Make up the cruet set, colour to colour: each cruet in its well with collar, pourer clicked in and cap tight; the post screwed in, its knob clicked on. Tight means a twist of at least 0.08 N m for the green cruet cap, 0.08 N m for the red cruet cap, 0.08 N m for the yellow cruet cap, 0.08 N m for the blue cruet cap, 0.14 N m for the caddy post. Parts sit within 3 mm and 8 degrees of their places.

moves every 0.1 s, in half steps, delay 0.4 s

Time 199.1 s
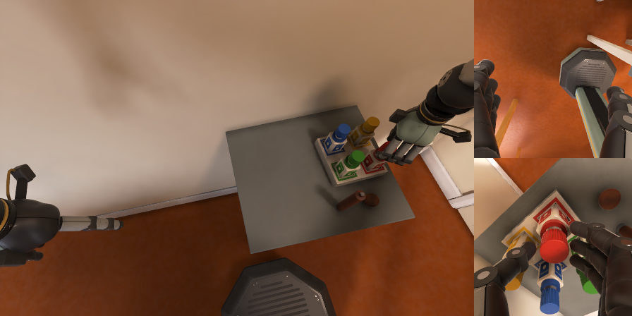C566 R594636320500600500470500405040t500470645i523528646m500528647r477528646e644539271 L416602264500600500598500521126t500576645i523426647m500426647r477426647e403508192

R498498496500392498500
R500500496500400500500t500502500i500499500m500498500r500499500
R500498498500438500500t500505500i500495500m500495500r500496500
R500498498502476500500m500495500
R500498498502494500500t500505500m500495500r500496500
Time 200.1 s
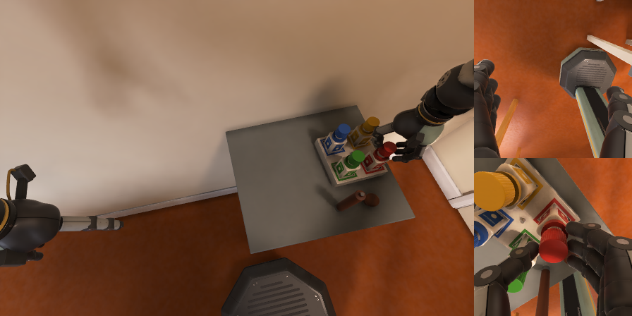C566 R594636320500600500589500454031t500475645i523523646m500524647r477524646e643539271 L416602264500600500598500521126t500576645i523426647m500426647r477426647e403508192

R502500500500604500500i500497499
R502500500498606502500t500508498i500497499m500493498r500497499e500508504
R502498498498608502500t500507499
R502498498500608500500t500506499
R502498498500606500500m500491498
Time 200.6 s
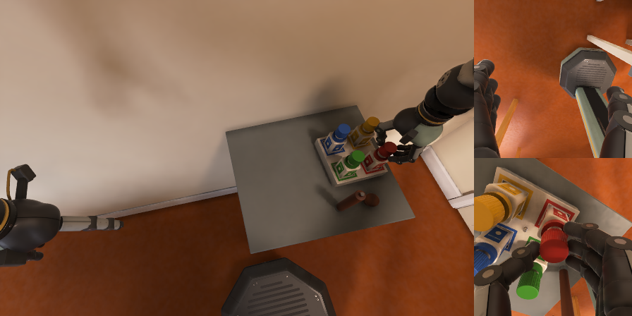C566 R594636320500600500563500423029t500478644i523521646m500524647r477521646e644539271 L416602264500600500598500521126t500576645i523426647m500426647r477426647e403508192

R502498498500608500500t500506498i500499500r500499500e500506502
R502500498500608500500m500490498
R502500496500606500500
R502498496498606500500e500506502
R502500496498608502500
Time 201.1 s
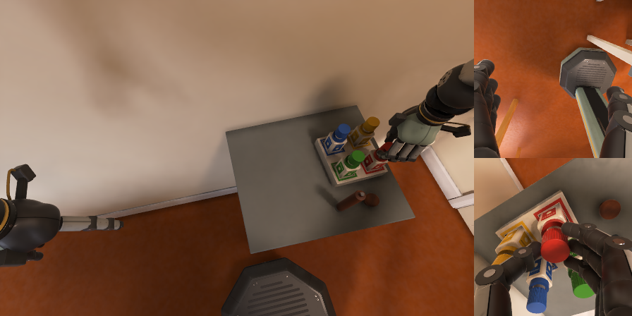C566 R594636320500600500468500405028t500479645i523518645m500525647r477519645e645543271 L416602264500600500598500521126t500576645i523426647m500426647r477426647e403508192

R502500498500606500500
R502498496500608500500e500506502
R500498496500606500500
R500500496498606500500
R500500496498608500500e498506504
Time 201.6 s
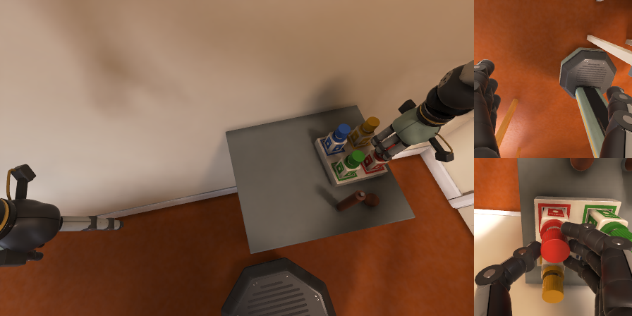C566 R594636320500600500406500466028t500479644i523518645m500525647r477519645e646545271 L416602264500600500598500521126t500576645i523426647m500426647r477426647e403508192

R500500498500610500500e496486500
R500500498500608500500
R500498498500608500500e498498502
R500500498500606502500
R500500498500598500500
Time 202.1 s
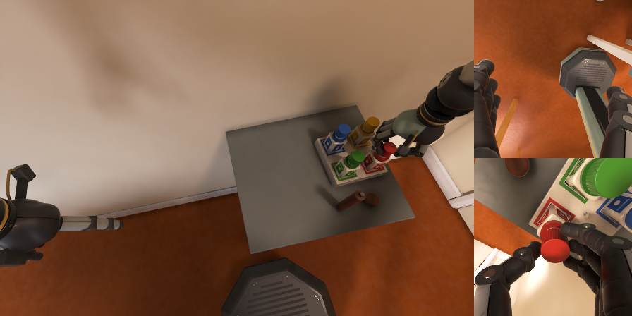C566 R594637319500600500428500569028t500479644i523518645m500525647r477519645e646547271 L416602264500600500598500521126t500576645i523426647m500426647r477426647e403508192

R500500496500562500500
R500500498500524500500
hold
hold
Rt500504499m500492498
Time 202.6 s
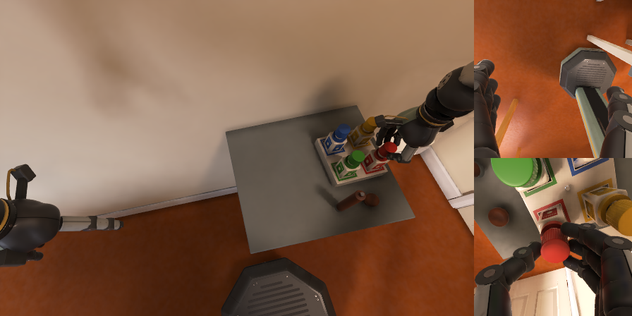C566 R594637319500600500508500600028t500479644i523518645m500525647r477519645e646547271 L416602264500600500598500521126t500576645i523426647m500426647r477426647e403508192

R500498498500502500500t500501500m500497500
Rt500499500m500501500
R500500498500496500500i500501500r500501500
R502500498500458500500t500499500i500502500m500501500r500502500e498492500
R502498500500416500500t500499500m500501500
R502498500502396500500t500497500i500504500m500503500r500504500
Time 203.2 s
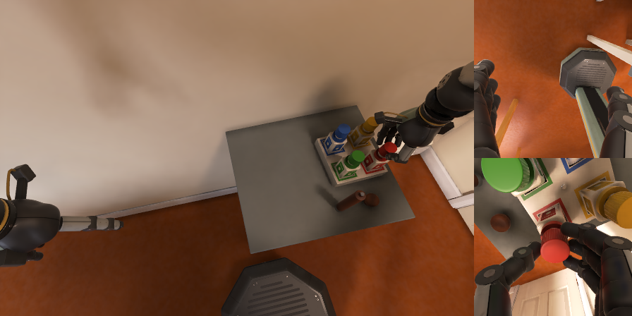C566 R594637319500600500519500598029t500478645i523518645m500525647r477519645e646547272 L416602264500600500598500521126t500576645i523426647m500426647r477426647e403508192

R502498498502394500500t500493500i500507501m500505500r500506501e496490500
R502498498500392500500i500507501m500503499r500506501
R500498500500392500500i500506501m500501499r500505501
R500500500502394500500t500498500m500498499e494492502
R502500500502394500500
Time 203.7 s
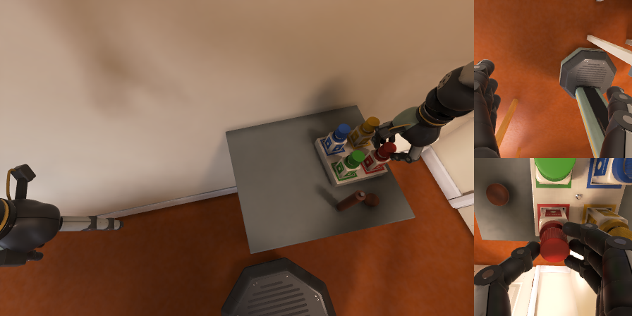C566 R594637319500600500459500591034t500476645i523521645m500528647r477521645e646546271 L416602264500600500598500521126t500576645i523426647m500426647r477426647e403508192

R502498498500392500500r500501500
R500498498500394500500i500501500r500501500e492488505
R500498500502392500500
R500498500502394500500
R500498498502394500500e492488503
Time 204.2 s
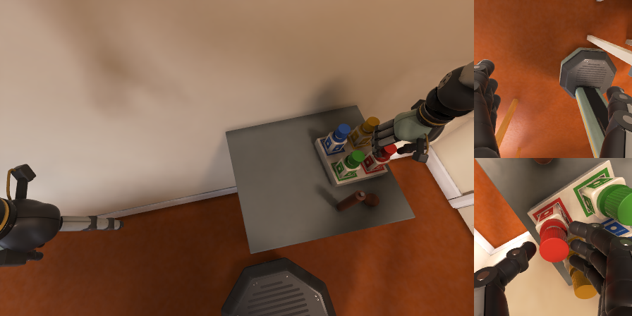C566 R595637320500600500401500514040t500471645i523527646m500528646r477527646e645544271 L416602264500600500598500521126t500576645i523426647m500426647r477426647e403508192

R498498500502394500500
R498498498502392500500
R500498498502394498500
R500498498502394498500
R498498498500394500500
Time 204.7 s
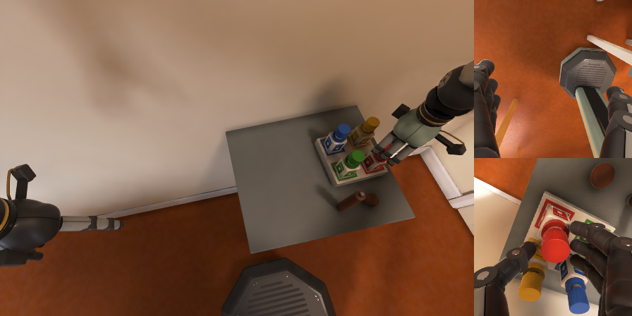C566 R594637320499600500435500424040t500471645i523528646m500528646r477528646e645541271 L416602264500600500598500521126t500576645i523426647m500426647r477426647e403508192

R498498498500394500500
R500498498502394500500
R500500496502392500500
R500500496500402500500t500502500i500499500m500499500r500499500
R500498498500436500500t500505500i500495500m500495500r500495500
